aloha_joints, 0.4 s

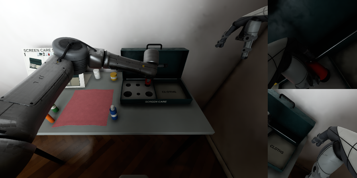R joints -1 131 20 118 110 -55 42, 539 -390 377, 0 0 -100, 100 0 0, 104, tips 9 -10 133, 26 112 135, 7 113 135, -11 43 71. L joints 97 22 -94 87 61 -69 95, 719 -104 100, -1 0 -100, -100 0 1, 29, tips 15 -27 134, 25 -72 135, 7 -71 135, -11 -47 60. Torso joints 668. Base. Head 0 42. Camera 139 -2 523, 74 0 -67, 0 -100 0
[1.698, 0.390, -1.639, 1.514, 1.059, -1.204, 1.658, 0.28, 0.015, -0.027, 0.134, 0.025, -0.072, 0.135, 0.007, -0.071, 0.135, -0.011, -0.047, 0.060, -0.018, 2.290, 0.353, 2.059, 1.926, -0.957, 0.737, 1.00, 0.009, -0.010, 0.133, 0.026, 0.112, 0.135, 0.007, 0.113, 0.135, -0.011, 0.043, 0.071, 0.668, 0.000, 0.000, 0.000, 0.000, 0.733]

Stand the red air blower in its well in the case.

[1.693, 0.390, -1.642, 1.513, 1.048, -1.200, 1.664, 0.13, 0.013, -0.039, 0.131, 0.024, -0.068, 0.134, 0.007, -0.064, 0.133, -0.011, -0.047, 0.060, -0.018, 2.291, 0.354, 2.059, 1.927, -0.957, 0.736, 1.00, 0.009, -0.010, 0.133, 0.026, 0.112, 0.135, 0.007, 0.113, 0.135, -0.011, 0.043, 0.072, 0.668, 0.000, 0.000, 0.000, 0.000, 0.730]
